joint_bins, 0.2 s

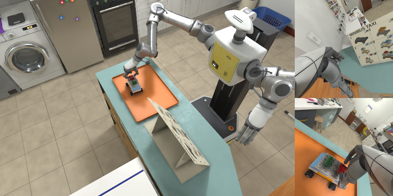R joints 93 74 -97 118 57 -61 82, 676 -284 101, 0 -4 -100, 99 -10 1, 21, tips 15 24 122, 17 75 123, 7 49 68, -11 46 61. L joints 53 131 -32 139 97 -66 67, 424 460 291, 0 0 -100, -91 -42 0, 104, tips 9 10 133, 25 -112 135, 6 -113 135, -11 -113 131. Torso joints 608. Base. Camera 977 633 1089, -25 -55 -79, -88 47 -5

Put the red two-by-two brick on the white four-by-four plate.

137 128 126 128 136 127 125 72 128 128 128 128 130 128 128 128 131 128 126 132 128 128 128 128 128 128 128 255 128 128 128 128 128 128 128 128 128 128 128 128 128 128 128 128
